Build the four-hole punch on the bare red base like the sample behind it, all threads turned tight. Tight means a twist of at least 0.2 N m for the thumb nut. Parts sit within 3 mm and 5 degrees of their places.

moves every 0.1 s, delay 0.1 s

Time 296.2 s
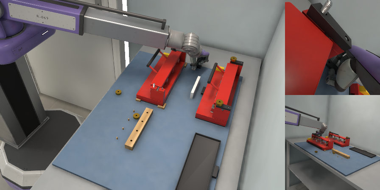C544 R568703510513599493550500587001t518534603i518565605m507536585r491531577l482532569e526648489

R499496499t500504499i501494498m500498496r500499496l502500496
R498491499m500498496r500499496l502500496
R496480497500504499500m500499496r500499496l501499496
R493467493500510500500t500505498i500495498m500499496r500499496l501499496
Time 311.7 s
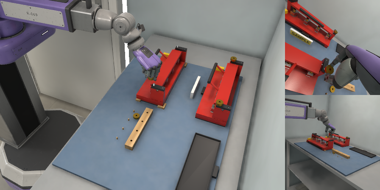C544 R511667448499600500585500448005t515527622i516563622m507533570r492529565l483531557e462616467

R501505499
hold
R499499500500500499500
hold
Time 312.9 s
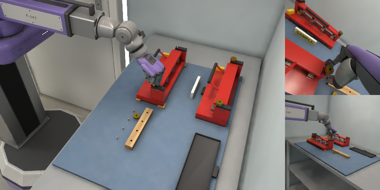C544 R513672447500600503589502454005t515527622i516563622m507533570r492529565l483531557e463621463

hold
R498500500500523500500
R497500500500546500500
R497500500500557500500t502513496i501491498
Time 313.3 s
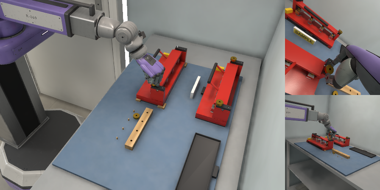C544 R513673447500600503583502445005t515527621i516562622m507533570r492529564l483531557e464621465

R497499500500558500500
R497499500499559501500
R497499501499560501500
R498499501500560501500
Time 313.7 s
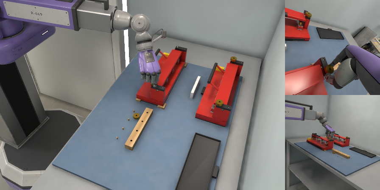C544 R512673447503600503518502402005t515527621i516563622m507533570r492529564l483531557e477621477

R498499501500560501500
R498499501500559501500t503511497
R498499501500555501500
R499499501500536502500
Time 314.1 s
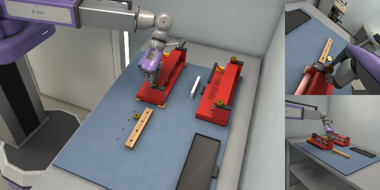C544 R512673448504600500439502421005t515527621i516562622m507533570r492529564l483531557e499621476

R499499500501516502500
Rt503513496
hold
R498499499500500500500t503512497i501492498
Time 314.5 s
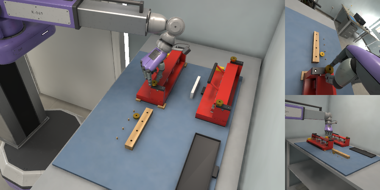C544 R512673448502600499417502444005t515527621i516562622m507533570r492529564l483531557e507621472

Rt502506499i501496499r500500499
R498499499500499500500t499500500i500501500r500500499l499500500
R499499499500486500500t500500499r499500500l499500500
R499499499500464500500t500500499r499500500l501500500
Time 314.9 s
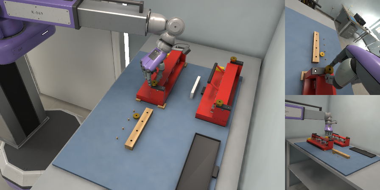C544 R512673448502600499418502442007t514525622i516563622m507533570r493529564l483531557e506621472

R499499500500446500500t501500500i500501500r501500500l501500500
R498499500500439500500t500499500i500501500r501500500
R499498500499438499500t500495500i499505500m500500501r500500501l500500501
R499498500499438499500t500495500i499509500m500502505r499501505l500500506
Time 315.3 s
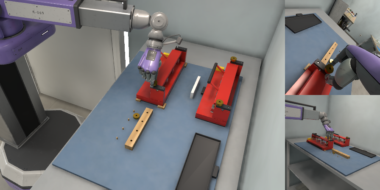C544 R512673448501600502467502406009t515525621i516566622m507533570r493529565l483531556e492621478

R499499500500438499500t500497501m500501510r499501506l500500505
R499499499500438499500t500500501i500504501m500502512l500501509
R500499499499440498500t500502500r499501503l500500504
R500498499499441498500t500502500i500499500m500502504r500501503
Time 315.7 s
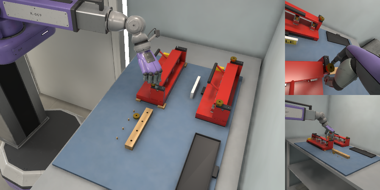C544 R512673448499600502560502420018t515521622i515574623m507534581r492530571l483531564e470621474

R499498499500442498500m500501503r500501503l500500505
R499498499500442498500m499501503r500501503
R500498498500441498500r499501503
R501498498501440499500m500501502r499500502l500501502
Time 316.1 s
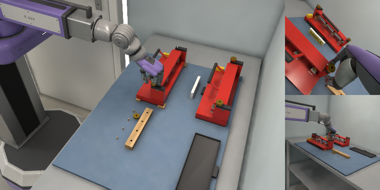C544 R512673448499600500599501489017t515522622i515573623m506536585r492531576l482531568e461621459

R501498499501439499500r500500502
R501499500501438499500r500500501l500501501
R501499499501447499500l500501502
R500498499502469499500
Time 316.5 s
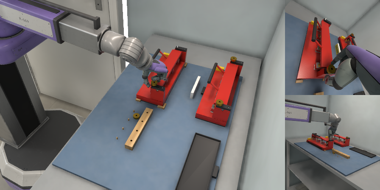C544 R513673448500600499574501567017t515522622i515573623m507537587r491531578l482532570e470621441

R499498499
hold
hold
Rt500501500
R500499500500501500500t500504500i500497500
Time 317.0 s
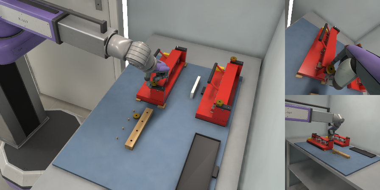C544 R513673448500600500562499579017t515522622i515573623m507537587r491532579l482532570e476621435

R500499500500502500500t500505500i500496500
Rt500505500i500496500
R499499500500501500500t500504500i500496500
R499499500500505500500t500503500i500496500
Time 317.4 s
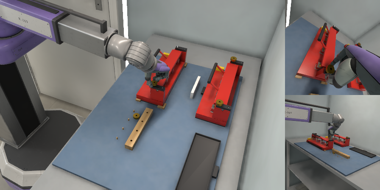C544 R513673448500600500563500577010t515527622i515569623m507537587r491532579l482532571e476621435

R499499500500525500500t501508498i501492499m500499499r500499498l501500499
R498499500500546500500t503522491i504478494m500498496r500499496l501500497
R497499501500558500500t505533484i506468488l502499496
R498499501499561500500t504527487i504472490m500498496r500499496l502499496
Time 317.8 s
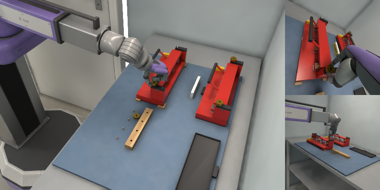C544 R513673448499600501590500544004t514531621i516565623m507535584r491531576l482532568e469621441

R498499501499560500500t506528487i505470489m500498496r500499496l502500496
R498499501499559499500t506527488m500498496r500499496l501499496
R499499501499558499500t508525489i501473490m500499496r500499496l501499496
R499499501499558500500t507521491i504477493m500499496r500499496l501499496
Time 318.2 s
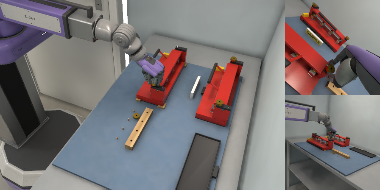C544 R513673448500600501593501463002t513532621i516565623m507533580r492530572l483531563e462621460

R499499501499558500500t507516494i500482495m500499496r500499496
R500499502499560500500t509514495m500499496r500499496l500500498
R500499501499562500500t508513496i498485496m500499496r500499496l500501498
R500499500499561501500t506513496i501486497m500500496r500500496
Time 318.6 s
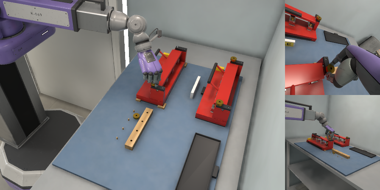C544 R513673448501600501536501407002t515531621i516566623m507532575r492528568l483530559e472621475

R500499500500561501500t505515495i502485496r500500496l500501499
R501499500500561501500t503517494i502483496m500501498
R501499500500561501500m500501498r500500497
R501499500500561502500t503520492i503479494
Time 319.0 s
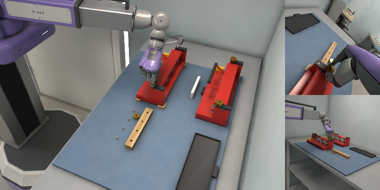C544 R513673448502600500453501412003t516531621i515566623m507532571r492528565l483531557e494621479

R500498499501542502500t504519493i503479494m500500499r500501498
R500498499501520501500t504517494i503482495
Rt504516494
Rt504518494i503481495
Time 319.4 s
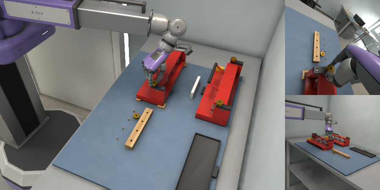C544 R513673448501600500417501444003t516531621i515566623m507533570r492529564l483531557e509621471

Rt504522491i504476493
Rt502514495i502485496
R499499499500499500500t500502499i500497499r500500499l501500500
R499499499500490500500t500499500i500501500r500499500l500500499
R499499499500468500500r499500500l499500500
R499499499500449500500t500499500i500501500r500501500l500500501
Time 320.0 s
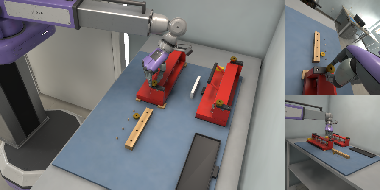C544 R513673448500600500420500440005t515530621i515567622m507533570r492529564l483531556e508621472

R498498500500441500500t500499500r500501500l500500501
R498498500499439499500t500496500i500503500
R497499500499439499500
R497499500500439499500t500496500m500500503r500500502l500500502
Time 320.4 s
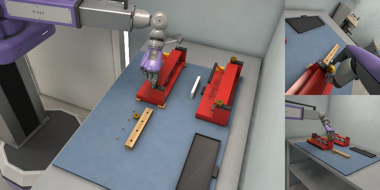C544 R513673448500600501484501401007t516528622i515569623m507533570r492529565l482531557e489621479

R498499500500438499500t500497500i500502500m500501508r500500507l501499506
R498499499500439498500t499497500m500500509r499501506l501499508
R498499499500441498500m500502510r499501506l500501506
R498499498500441498500r499502505l500501504
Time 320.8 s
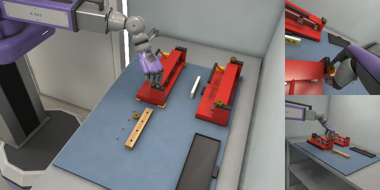C544 R513673448499600500564501424014t516524622i515572623m507533577r492529570l483530562e468621473

R499499498501442499500m499503505r500501503
R499498498501441499500m499501503r500501503l500501502
R500498498501441499500m500501503l500501502
R500498499501439499500m500501503r500500502l500501502
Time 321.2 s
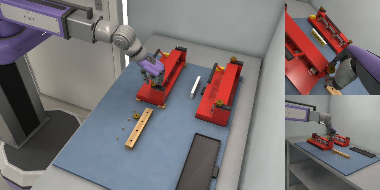C544 R513673448499600499599501484016t515522622i515573623m506535583r491531575l482531566e462621456

R500499499502438499500l500501504
R500499499502443499500r500500501
R500498499502464499500
hold
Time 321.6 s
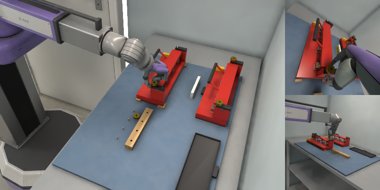C544 R513673448500600499571500570017t515522622i516573623m506536587r491531578l482532569e473621438

Rl500500501
hold
Ri500502500
Rt500503500i500499500
Rt500504500i500497500
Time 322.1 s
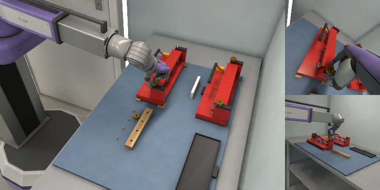C544 R513673448501600500562499578017t515522622i516573623m506536587r491532578l482532570e476621435

R498499500500501500500t500504500i500493500
Rt500504500i500498500
R498500499500502500500i500497500
R499500499500502500500t500503501i500497500
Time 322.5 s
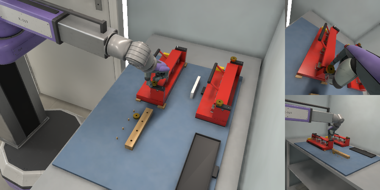C544 R513673448501600500563500578010t515527622i516569623m506536587r491532578l482532570e476621435

R499499500500516500500t500510497i501488498m500499499r500499498l500500499
R499499500500538500500t502524490i504473492m500498496r500499496l501499497
R497499500500555500500t504534482i506463485l502499496
R497499500500560500500t505531484i505468487m500498496r500499496l502499496
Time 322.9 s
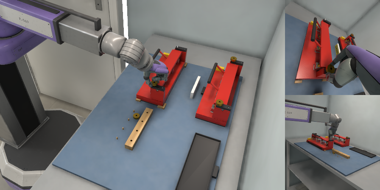C544 R513673448500600500580500560005t514530621i516565623m506535585r491531577l482532569e471621439

R498499501500560500500t507531485i505466486m500498496r500499496l502500496
R498498500499559500500t508529486i504467487m500498496r500499496l501499496
R498498500499558500500t508525489i504471490m501499496r500499496l501499496
R498499500499558500500t507521492i503476493m501499496r500499496l500499496
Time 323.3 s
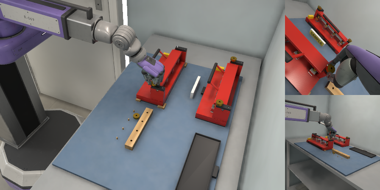C544 R513673448499600501596501471002t513532621i517565623m506533580r492530572l484531562e462621458

R499499501499558500500t506514495i502484496m500499496r500499496
R499499501498560500500t504509497i502488497m500499496r500499496l500500498
R500499500499561500500t503506498i500491498m500499496r500499496l500501498
R500499500499561501500t503507498i501490498m500500497r500500496
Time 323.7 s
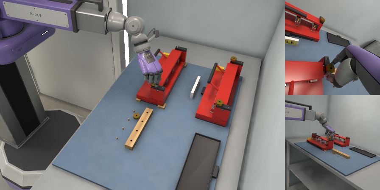C544 R513673448501600501544501410003t516531621i516566623m507532575r492528568l483530559e470621474

R500499500499562501500t503516495i502482496m500501498l500501500
R500499500500562501500t504527488i505472491r500501498
R500499500500561501500t505532484i506467487m500501499r500501498
R500499500501562502500t504528488i505471490m500500498
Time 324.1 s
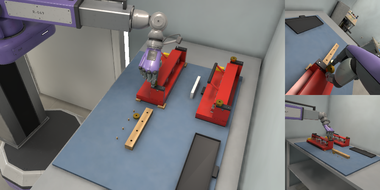C544 R513673448502600500460501408002t516531621i515565623m507532572r492529566l483531557e491621479

R500498500500550502500t504525490i504474492r500500497l501500500
R500498499500527501500t504522491i504477493
Rt504518494i503481495m500500499
R499498500501502501500t504513496i502487497
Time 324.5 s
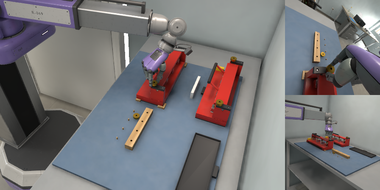C544 R513673448501600499418500443002t515531621i516565623m507532570r492529564l483531557e508622472

Rt503509497i500491498
Rt502507498i500494499
R499499499t501504499i500495499m500500501r500500499
R499499499500499499500t500502500i500498500
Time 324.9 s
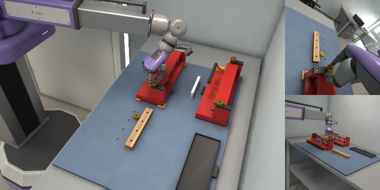C544 R513673448500600500417500444004t516530622i515566623m507532570r492529564l483531557e509622471

R499499499500496499500t501500500i500499500m500500499r499500500l499500500
R499499500500478500500t501500500i501500500m500500499r499500500l499500500
R498499500500456500500t500499500r500500499l501500500
R498499500500443500500i500501500r501500500l501500500
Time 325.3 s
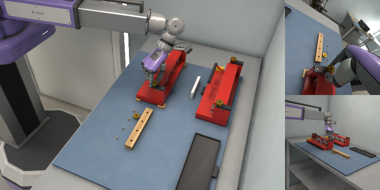C544 R513673448500600500430500429006t516529622i515568623m507532570r492529564l482531556e507622473

R498499500500439499500t499497500i500502500
R498499500500438499500t499493500i499506500m500500503r500500503l500500503
R497499500499437499500t500494500i500505500m500499507r499501506l500500505
R498499499499439499500t500497500i500503500m499502508l500500509
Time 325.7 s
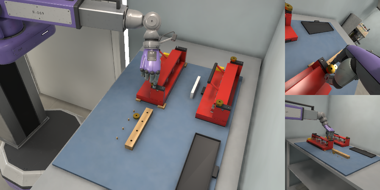C544 R513673448499600501508501400013t515524622i515571623m507532571r493529566l483531558e485621479

R498499499500439498500m499501506l500500505
R498499499501439498500m499504507r500501503l499501508
R498498499500440498500m500503508r500501503
R499498498500441498500m500502507r500501503
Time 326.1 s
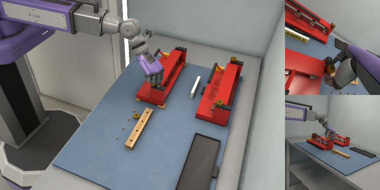C544 R513674448499600501573501432016t515522622i515573623m506534579r492530572l482531564e466621470

R499498498500442499500m500501504r499501503
R499499498501442499500r499501503l501501502
R500499499501440499500l501501502
R500499499502438499500
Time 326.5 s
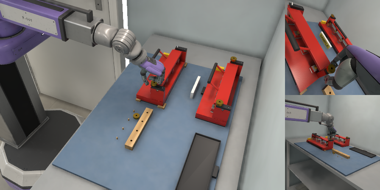C544 R513673448499600499598501518017t515522622i515573623m506536586r491531577l482532570e463621453

R500498499502439499500
R499498499502455499500
R499498499501478500500
hold
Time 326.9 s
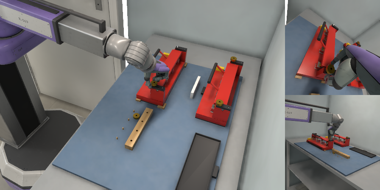C544 R513673448501600500563500577017t515522622i515573623m506536586r491532578l482532570e475621436

hold
R499499499501501500500t500501500i500498500
Rt500505500i500494500
R500499500500502500500i500493500
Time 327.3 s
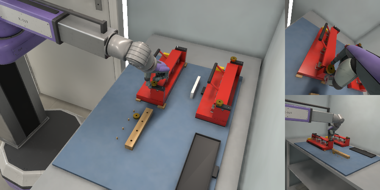C544 R513673448500600500562500578016t515523622i515572623m506536586r491532578l482532570e476621435

Rt500505500
R499499500500501500500t500501500
R498499500500505500500t500510497i501488498m500499499r500499498l501500499
R498499500500525500500t502522491i504476493m500498496r500499496l501499497
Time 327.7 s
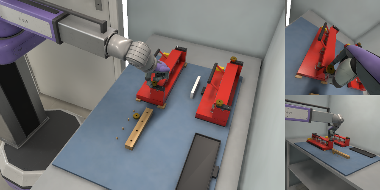C544 R513673448500600500564500577009t516527622i515567623m506536586r491532578l482532570e476621436

R498499500500546500500t502524490i504474492l502499496
R498499500500558500500t503524491i504474492m500498496r500499496l502500496
R498499500500561500500t505526489i504471489m500498496r500499496l502500496
R498499500499560499500t506526489i504470489m500499496r500499496l501500496
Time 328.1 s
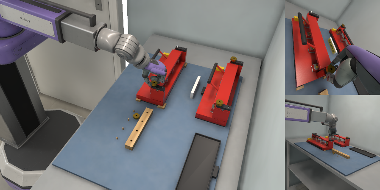C544 R513673448499600501597501524003t512531621i518564623m506534582r491531574l483531565e466621445

R498499501499558499500t508520492i501476492m501499496r500499496l501499496
R498499501499558499500t508516494i500480494m501499496r500499496l501500496
R499499501499559500500t508514495i499482495m500499496r500499496l501500496
R499499501499559500500t508513496i499483496m500499496r500499496
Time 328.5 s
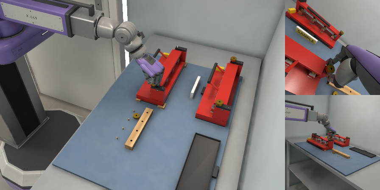C544 R513673448500600501584501445003t513531621i517565623m507532577r492529569l483531560e463621464

R499499500499560500500t506512496i502484496m500499496r500500496l500500498
R499499500499561500500t503510497i501487497m500500497r500500496
R500499501499561501500t502507498i501491498m500500497r500500496
R500499501500561501500t501505499i500494499m500501498
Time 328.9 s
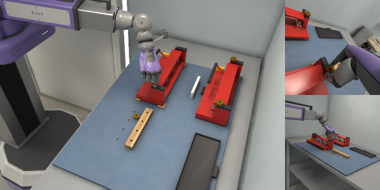C544 R513673448501600501515501401003t517529622i515564623m507532572r492529565l483531557e477621477

R500499501500562501500t500504499i500496499m500501501r500501499l501500502
R500499501500561501500t500503499i500497499m500501504r500501502l501500504
R500499501500559502500i500498500m500501506r500501504l501500506
R500499501501542502500t501505499i501495499m500501505r500500504
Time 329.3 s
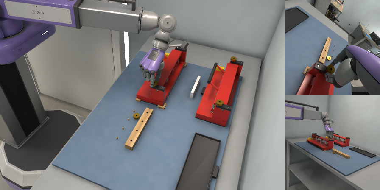C544 R513673448502600500435501424005t516529622i515565623m507533574r492529567l483531559e500622477

R500499500501519501500t501508498i501490498m500500501r499500500l500500502
Rt501511497i502485497m500500497r500500496l501500499
Rt501517494i503479494m500499496r500499496l501500498
Rt503524490i505472491m500499496r500500496l501501498
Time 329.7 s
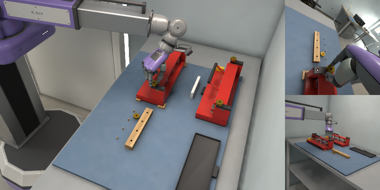C544 R513673448501600500417500444004t516530621i515565623m507533575r492529568l483530560e509622471

Rt502515495i503483496m500500499r500500498
Rt500502500i500498500m500500502r500500501l500500501
R499499500500491500500t500499500i500501500r500500502
R499499500500469500500t500499500i500501500
R498499500500449500500t500499500i500501500l500500501
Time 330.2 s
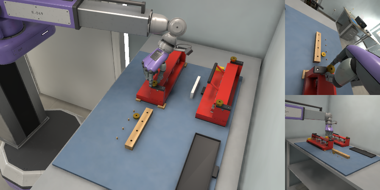C544 R513673448500600500420500440005t516530622i515567623m507533575r492529568l483531559e508622472

R498498500500440499500t500498500
R498498500499439499500t500495500i500503500
R498499500499438499500t499494500i500506500m500501503r500500503l500500504
R498499499500438499500i500505500m499502507r499501506l500501506
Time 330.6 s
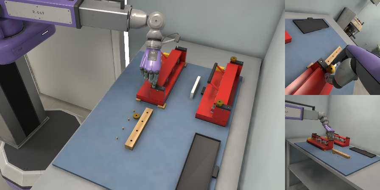C544 R513673448499600501494501400010t516526622i515569623m507533575r492529569l483531560e489621479

R498499499500438499500i500502500m499502507r499501506l500501504
R498499499500439498500m499502507r499502504l500500502
R498499499500441498500r500501503l500501502
R498498498500442498500m500501503r500501503l500501506
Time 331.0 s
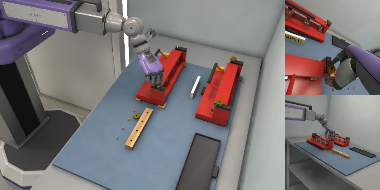C544 R513674448499600500572501431016t516522622i515573623m506535584r491531575l482531565e468621473

R498498497500442498500m500501502
R499498497501441498500
R500499498501441499500
R500499499501440499500
